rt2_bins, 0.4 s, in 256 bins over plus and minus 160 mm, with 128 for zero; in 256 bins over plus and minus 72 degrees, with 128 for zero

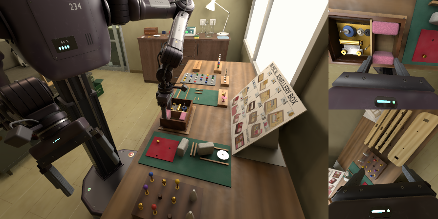R 439 -181 230, 56 7 -82, -36 -88 -32, 110. L 288 255 75, 0 0 -100, 38 -92 0, 64. Base. Camera 709 -211 550, -55 59 -59, 75 65 -5

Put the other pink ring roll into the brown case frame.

0 128 128 128 128 128 128 0 128 128 130 128 128 128 73 128 128 128
